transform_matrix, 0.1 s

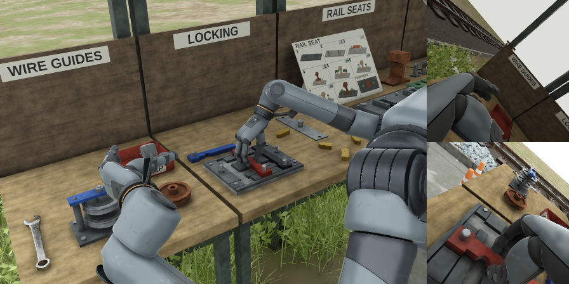R 611 -100 40, -2 1 -100, 23 97 1, 18, tips 17 32 123, 25 66 125, 6 66 124, -13 42 57. L 458 386 308, 48 -87 -11, -87 -49 10, 96, tips 17 13 122, 29 -106 124, 6 -107 125, -18 -107 121. Base. Camera -129 744 663, 66 -61 -44, -70 -71 -6
right matrix: -0.974 0.226 -0.017 0.611 0.226 0.974 0.012 -0.100 0.019 0.008 -1.000 0.040; gripper: 0.018; thumb: 0.017 0.032 0.123; index: 0.025 0.066 0.125; middle: 0.006 0.066 0.124; ring: -0.013 0.042 0.057
left matrix: 0.136 -0.866 0.482 0.458 -0.045 -0.491 -0.870 0.386 0.990 0.096 -0.106 0.308; gripper: 0.096; thumb: 0.017 0.013 0.122; index: 0.029 -0.106 0.124; middle: 0.006 -0.107 0.125; ring: -0.018 -0.107 0.121
base: 0.000 0.000 0.000

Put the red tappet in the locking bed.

right matrix: -0.974 0.224 -0.025 0.611 0.224 0.974 0.014 -0.099 0.027 0.008 -1.000 0.040; gripper: 0.003; thumb: 0.021 0.064 0.107; index: 0.024 0.048 0.118; middle: 0.006 0.048 0.116
left matrix: 0.135 -0.866 0.482 0.457 -0.045 -0.491 -0.870 0.386 0.990 0.096 -0.105 0.308
